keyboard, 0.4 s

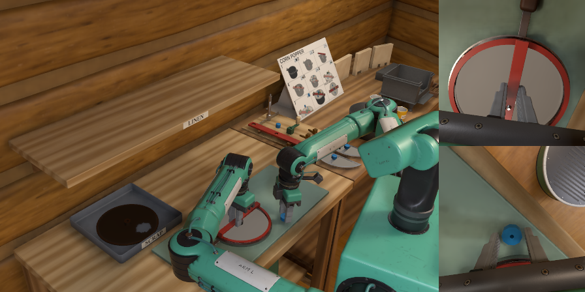R 228 974 1166, 0 100 0, 22 0 -97, 39. L 63 966 1122, 0 100 0, -76 0 65, 15. Base. Camera 1010, 1 52 85, 100 -1 0

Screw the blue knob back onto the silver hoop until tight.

R> f8 q2 x22 L> d1 f6 z15
